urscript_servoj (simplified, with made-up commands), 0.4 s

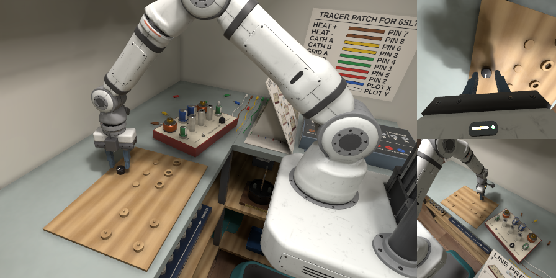R joints -6 48 93 0 39 75, 640 66 43, 0 0 -100, -93 -37 0, 38. Torso joints 521. Base. Camera 174 556 537, 29 -80 -52, -93 -37 6
servoj([-0.1130, 0.8374, 1.6258, -0.0019, 0.6809, 1.3062])
rq_move(168)
set_torso([0.521])
set_base([0.000, 0.000, 0.0000])

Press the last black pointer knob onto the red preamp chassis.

servoj([-0.1118, 0.8714, 1.6222, -0.0018, 0.6495, 1.3051])
set_base([0.000, 0.000, -0.0001])
